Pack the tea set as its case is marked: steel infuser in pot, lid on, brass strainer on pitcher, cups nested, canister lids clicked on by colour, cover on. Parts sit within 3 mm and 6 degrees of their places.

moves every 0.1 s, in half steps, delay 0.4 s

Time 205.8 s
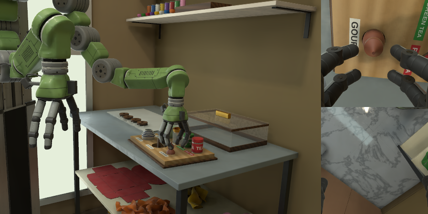C511 R439553433500600500519500598126t518426647i518574647m482574647r482426647e389516486 L517587531500600500584500554038t519527647i518473646m482474646r482526646e447523564

L479492614501512503500
L479500614502512501500
L477502615502512501500
L473502613502512501500
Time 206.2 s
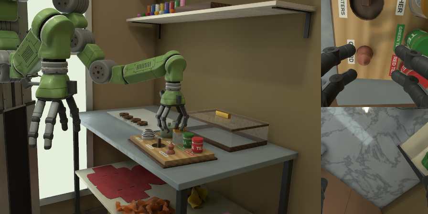C511 R439553433500600500519500598126t518426647i518574647m482574647r482426647e389516486 L514575546501600500587499549051t519534647i518467646m482467646r482533647e443525570

L471502612502512501500
L471502612502512501500
L470500611500512500500
L468502609503512499500
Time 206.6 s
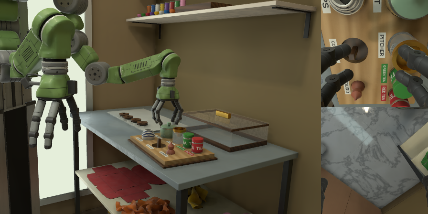C511 R439553433500600500519500598126t518426647i518574647m482574647r482426647e389516486 L509575570500600499591500541057t519536647i518463646m482464646r482537646e435528580

L466502608503512499500
L465502607502512501500
L462502608502512501500
L460502607502512501500
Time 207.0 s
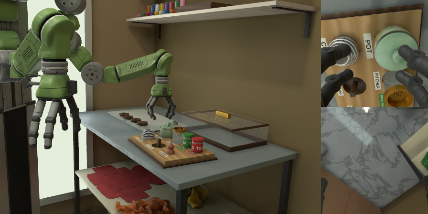C511 R439553433500600500519500598126t518426647i518574647m482574647r482426647e389516486 L503575593500600499595500532057t519536647i518463646m482464646r482537646e428529586

L460500607502510501500
L457500608502510501500
L457500605503512499500
L453502603503512499500
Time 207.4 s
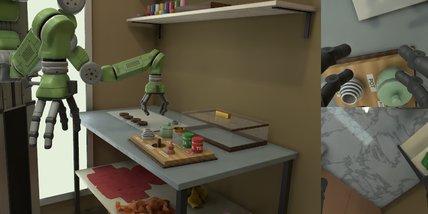C511 R439553433500600500519500598126t518426647i518574647m482574647r482426647e389516486 L495575617500600499597500524057t519536647i518463646m482464646r482537646e424529591

L453500603502512501500
L452500602502512501500
L449500602503512499500
L447500601503512499500
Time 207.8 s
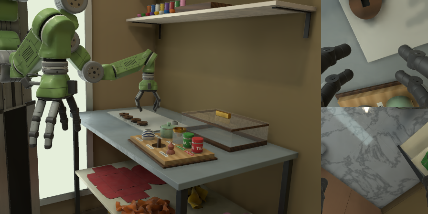C511 R439553433500600500519500598126t518426647i518574647m482574647r482426647e389516486 L484576642500600499599500514057t519536647i518463646m482464646r482537646e423527597

L448500600502512501500
L447502599502512501500
L443502597502510501500
L441504595502510501500
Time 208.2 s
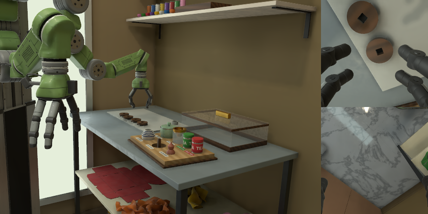C511 R439553433500600500519500598126t518426647i518574647m482574647r482426647e389516486 L474576661500600500600500506057t519536647i518463646m482464646r482537646e423526603

L441508595503512499500
L443522589503512499500
L446538580500510500500
L459544559502508501500
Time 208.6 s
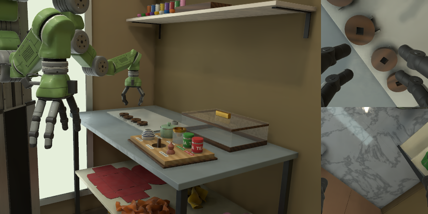C511 R439553433500600500519500598126t518426647i518574647m482574647r482426647e389516486 L462577683500600499600500498057t519536647i518463646m482464646r482537646e424522615

L478540531503504499500
L492530509503502499500
hold
hold
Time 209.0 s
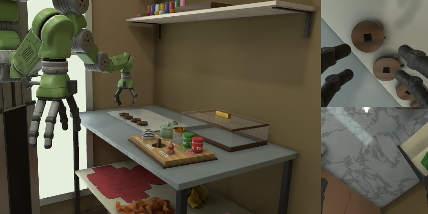C511 R439552434500600500519500598126t518426647i518574647m482574647r482426647e389516486 L450583701500600499599500490057t519536647i518463646m482464646r482537646e423518628

hold
hold
Le501508503
hold
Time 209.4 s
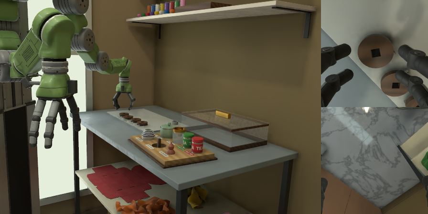C511 R439553433500600500519500598126t518426647i518574647m482574647r482426647e389516486 L448589704500600500599500488057t519536647i518463646m482464646r482537646e422517632

L498498499
L498500499
L498508499
L499518497
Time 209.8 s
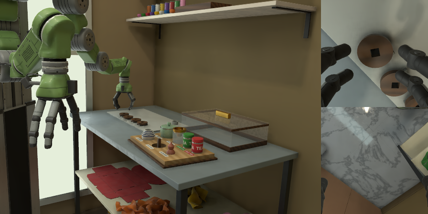C511 R439552434500600500519500598126t518426647i518574647m482574647r482426647e389516486 L448589704500600500599500488057t519536647i518463646m482464646r482537646e423518631

L499528497
L499534497
L498528499
L498520499
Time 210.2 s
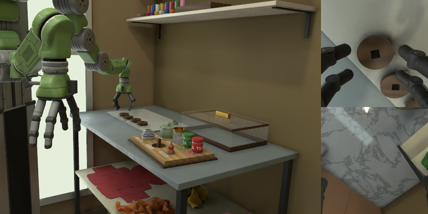C511 R439552433500600500519500598126t518426647i518574647m482574647r482426647e389516486 L449591704500600500599500488057t519536647i518463646m482464646r482537646e423518632

hold
hold
Lt500497500i500502500m500503500r500497500
Lt500495500i500505500m500505500r500495500
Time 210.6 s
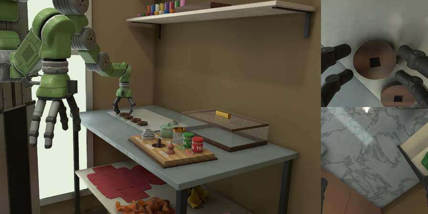C511 R439552434500600500519500598126t518426647i518574647m482574647r482426647e389516486 L449597704500600500599500488057t519536647i518463646m482464646r482537646e423518633

Lt500495500
Lt500495500i500504500m500505500r500495500
Lt500495500i500504500m500505500r500495500
Lt500495500i500504500r500495500
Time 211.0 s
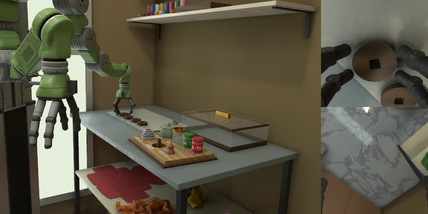C511 R439552433500600500519500598126t518426647i518574647m482574647r482426647e389516486 L449597704500600500599500488055t519535647i518464646m482465646r482536646e423518633

Lt499500500i500504500m500499500r500501500
Lt500497499m500505499r500496499
Lt500493498i500509498m500511498r500490498
Lt500489497i500513497m500515497r500485497
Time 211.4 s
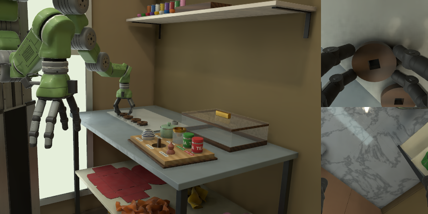C511 R439552434500600500519500598126t518426647i518574647m482574647r482426647e389516486 L449597704500600500599500488045t519529647i518469646m482469647r482531647e423518633

hold
hold
hold
hold
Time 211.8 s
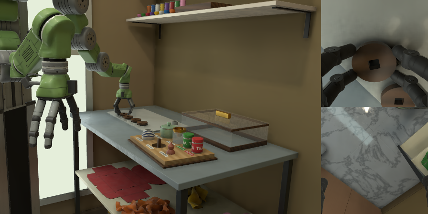C511 R439552433500600500519500598126t518426647i518574647m482574647r482426647e389516486 L449597704500600500599500488043t519528646i518470646m482470646r482530646e423518633

L498498496
hold
L498498496
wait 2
L499480497
L504464493
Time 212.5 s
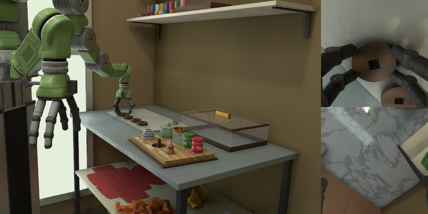C511 R439552433500600500519500598126t518426647i518574647m482574647r482426647e389516486 L449597703500600500599500488042t519528646i518470646m482470646r482529646e423519632

L524454472500490500500
L544452447500478500500
L561460427500470500500
L567472417500466500500
L568482413500464500500
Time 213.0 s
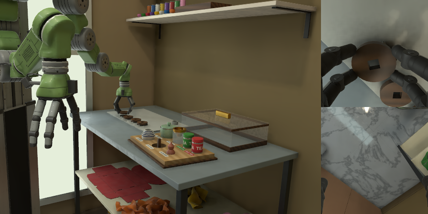C511 R439552434500600500519500598126t518426647i518574647m482574647r482426647e389516486 L449594703500600500599500488042t519528646i518470646m482470646r482529646e423519631

L566488411497462501500
L563490409497462501500
L559488407498462499500
L556488405498464499500
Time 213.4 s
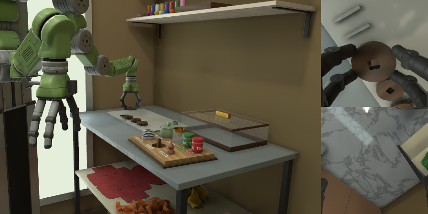C511 R439553433500600500519500598126t518426647i518574647m482574647r482426647e389516486 L463585687500600501599500511042t519528646i518470646m482470646r482529646e426524618

L552488403498464499500
L548488403498462499500
L546486402498462499500
L543486400498464499500
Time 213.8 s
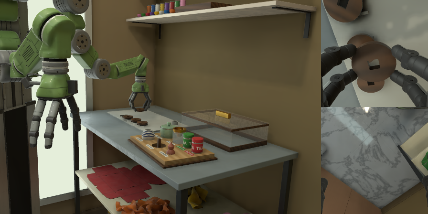C511 R439552434500600500519500598126t518426647i518574647m482574647r482426647e389516486 L477583668500600501592500539042t519528646i518470646m482470646r482529646e427526608

L538488396498464499500
L533488396498462499500
L530488397498462499500
L527488395498462499500
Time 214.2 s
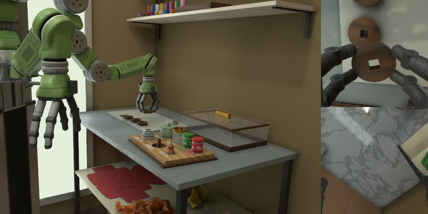C511 R439553433500600500519500598126t518426647i518574647m482574647r482426647e389516486 L488581649500600501580500560042t519528646i518470646m482470646r482529646e428528602

L524488393498462499500
L519488392498464499500
L515488392498464499500
L512488392498462499500
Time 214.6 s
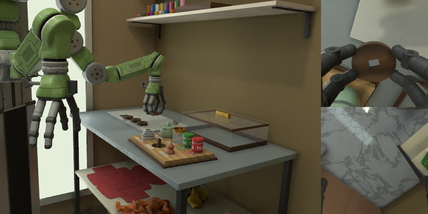C511 R439553433500600500519500598126t518426647i518574647m482574647r482426647e389516486 L497578624500600501557499582042t519528646i518470646m482470646r482529646e427530593

L508488392497462501500
L505488393497464501500
L501494391498464499500
L497502390498462499500
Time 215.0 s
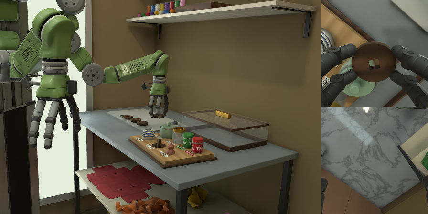C511 R439553433500600500519500598126t518426647i518574647m482574647r482426647e389516486 L501576604500600501536499593042t519528646i518470646m482470646r482529646e427530589

L495510394498462499500
L494530407498464499500
L493548423498468499500
L494550452498478499500
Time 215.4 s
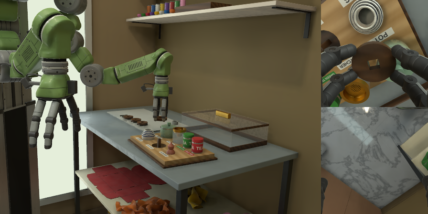C511 R439553433500600500519500598126t518426647i518574647m482574647r482426647e389516486 L503574577500600501505499600042t519528646i518470646m482470646r482529646e429531582

L495540481497490498500
L497522498497496498500
hold
L499500502
